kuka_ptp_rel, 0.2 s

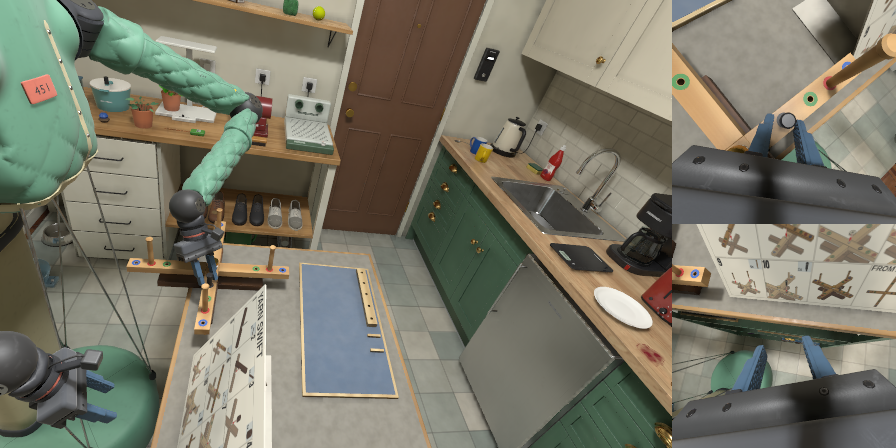R joints -49 37 22 141 -135 61 -9, 365 -416 136, 48 22 -85, 42 -91 0, 50. L joints 61 34 -108 129 -157 67 64, 466 -37 91, 33 -34 -88, -71 -70 0, 29. Torso joints 928. Camera 613 -803 872, 17 81 -57, 98 -6 21

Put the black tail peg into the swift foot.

L: PTP_REL {A1 1.78, A2 0.31, A3 0.69, A4 2.09, A5 2.04, A6 1.42, A7 0.15}
